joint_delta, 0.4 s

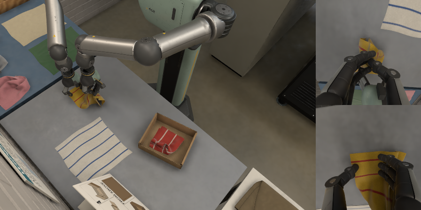R joints 85 38 -115 90 -63 -2 -30, 519 -240 20, -5 1 -100, -99 14 5, 47, tips 0 -33 145, 23 31 146, 0 31 147, -23 31 146. L joints 95 -11 -112 73 -69 11 -8, 498 -118 120, 0 0 -100, 100 -6 0, 0, tips 0 8 144, 23 8 143, 0 -9 147, -23 3 144. Torso joints 787. Base. Camera 903 499 1202, -44 -26 -86, -62 78 8

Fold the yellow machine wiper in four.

R495499500495504501496501t500500500i500501500m500500500r500501500 L500500500499500500499500t500488494i500500500m500512495r500501500 B500500500
